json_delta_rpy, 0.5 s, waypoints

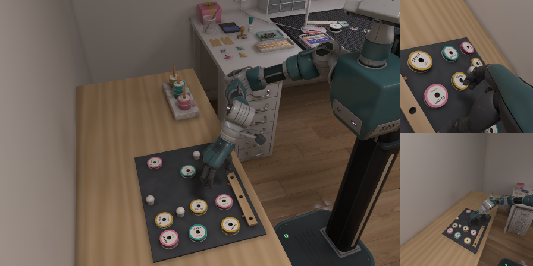R 521 -25 95, 0 0 -100, 93 38 0, 62, tips 15 8 124, 23 85 125, 7 85 125, -10 40 66, -22 39 59. Base. Camera 825 700 948, -25 -72 -64, -94 34 -3

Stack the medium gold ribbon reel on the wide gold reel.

{"arm": {"position": {"x": 9.3, "y": 120.4, "z": -33.6}, "rotation": {"roll": 0.2, "pitch": -0.3, "yaw": 3.8}, "thumb": {"thumb_x": 0.1, "thumb_y": 0.1, "thumb_z": 0.0}, "index": {"index_x": 0.0, "index_y": -0.1, "index_z": 0.0}, "middle": {"middle_x": 0.0, "middle_y": 0.2, "middle_z": 0.0}, "ring": {"ring_x": 0.0, "ring_y": -0.1, "ring_z": 0.0}, "little": {"little_x": 0.2, "little_y": 0.0, "little_z": -0.6}}, "base": {"forward": 0.0, "left": -0.2, "turn_left": 0.0}}
